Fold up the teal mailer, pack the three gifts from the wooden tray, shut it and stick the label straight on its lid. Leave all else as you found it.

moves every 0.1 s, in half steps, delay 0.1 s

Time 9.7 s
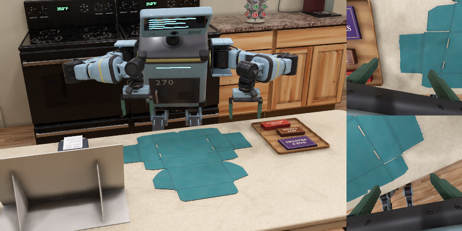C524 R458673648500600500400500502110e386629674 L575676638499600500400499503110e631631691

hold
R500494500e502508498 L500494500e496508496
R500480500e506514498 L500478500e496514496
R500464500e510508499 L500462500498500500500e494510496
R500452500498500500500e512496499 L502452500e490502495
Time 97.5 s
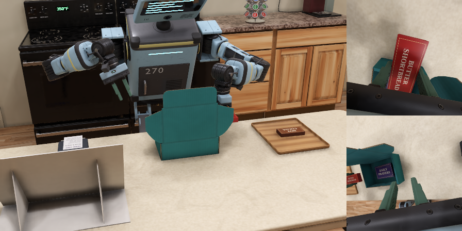C524 R450642620538591482408534480030e368622665 L545676632500600500520500402051e597636691

L377500471
L382506473e410494453
L400534476
L426568482
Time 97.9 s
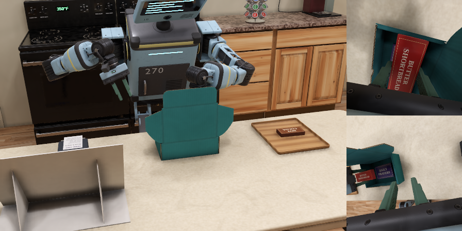C524 R450642620538591482408534480030e368622665 L519677626500600500520500402051e577636679

L461596491
L490604497
L502578500
L502544500
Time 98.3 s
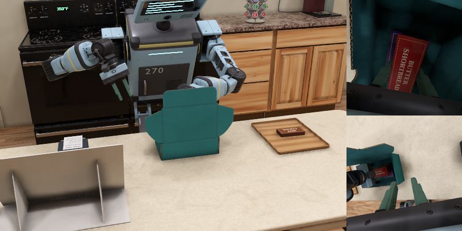C524 R450642620538591482408534480030e368622665 L512697624500600500521500402051e567644678

L500516500
hold
hold
L500500500
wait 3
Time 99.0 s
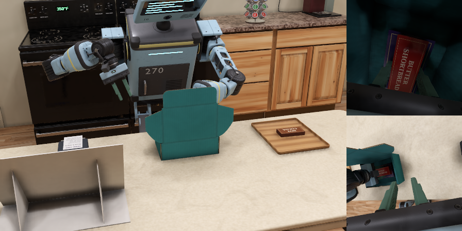C524 R450642620538591482408534480030e368622665 L512701624500600500520500402051e567647679

L500500500500500500514
hold
hold
hold
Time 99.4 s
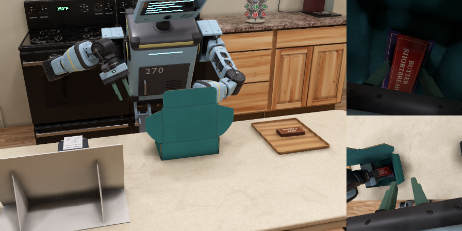C524 R450642620538591482408534480030e368622665 L512701624500600500520500402065e566647679

L500480500
L500430500
L512394503
L539394509
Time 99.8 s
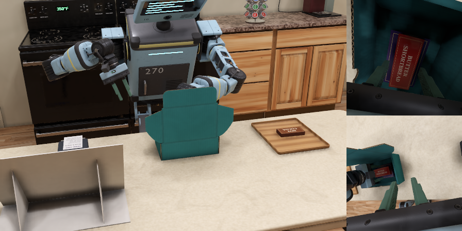C524 R450642620538591482408534480030e368622665 L512691624500600500520500402065e567645679

L571420517e565462513
L602458524500502500500
L623488529
L629500530502502500500
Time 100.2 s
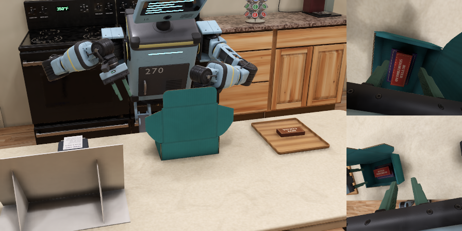C524 R450642620538591482408534480030e368622665 L529676628500600499520499402065e580637681

L625500530e587496559
L627498530e583490564
L625498530e573492567
L625500528502502500500e565492567
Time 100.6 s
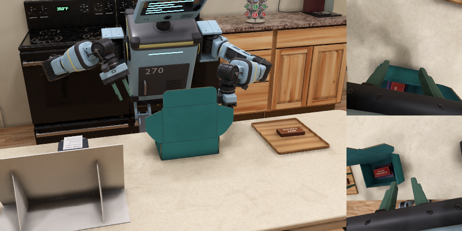C524 R450642620538591482408534480030e368622665 L558676634500600500519500402065e600637695

L625504528e560490570
L625510530e554490570
L625514530500502498500
L625518532
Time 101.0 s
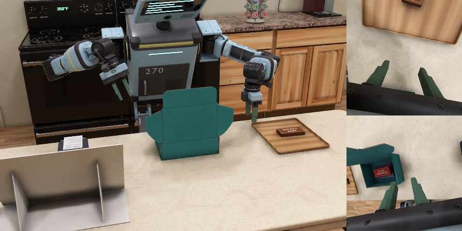C524 R450641620538591482408534480030e368622665 L585678641500600500518500402065e613635710

L625516530
L623516531
L623516531500502500500
L625516530e517486539
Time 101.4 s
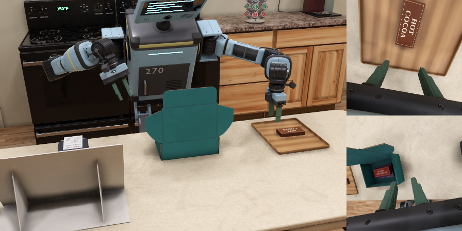C524 R450642620538591482408534480030e368622665 L613681647500600500517500401065e621634723

L604514526e512486527
L555506514
hold
L498500498
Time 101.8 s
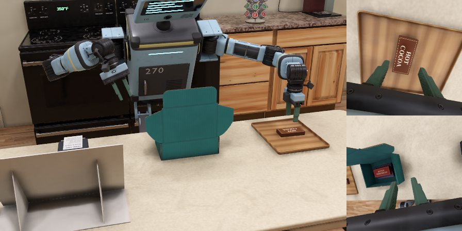C524 R451642620538591482408534480030e368622665 L630684652500600500516500401065e624632729

hold
hold
L500538498500500500497
L502572498
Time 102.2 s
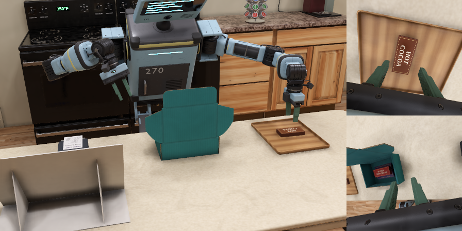C524 R450641620538591482408534480030e368622665 L630684651500600500516500401065e624632729

L502578498
L502564498
L500546500
L500530500
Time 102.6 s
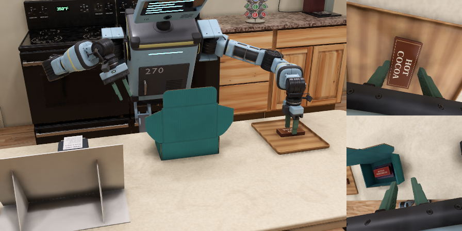C524 R450641620538591482408534480030e368622665 L631699651500600500516500401063e622637728

L500532500
hold
hold
hold
